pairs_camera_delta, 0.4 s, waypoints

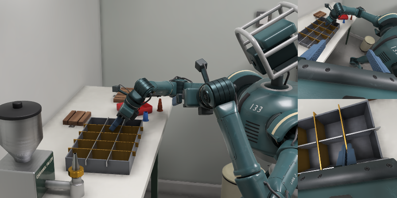R -141 111 1651, -59 73 33, 11 -33 94, 2. L 133 8 1207, -16 12 98, 99 0 17, 110. Base. Camera 713, 1 -94 -34

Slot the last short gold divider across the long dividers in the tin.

R: position x=+0 y=+1 z=+0 grip=+36 | L: position x=+0 y=+0 z=+0 | base forward=+0 left=+0 turn_left=+0.0
